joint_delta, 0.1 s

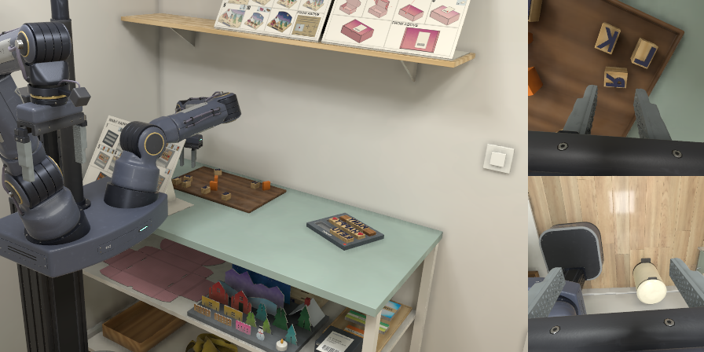R joints 12 6 3 65 -21 105 -15, 383 -401 502, 0 0 -100, 0 -100 0, 110. L joints 74 62 -79 79 78 76 131, -129 666 83, 1 0 -100, -97 -24 -1, 38. Torso joints 580. Base. Camera 1219 -1094 892, -46 81 -36, 86 51 5

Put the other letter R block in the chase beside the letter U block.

R500498500501500501500500 L501500500499500500500500 B501500500
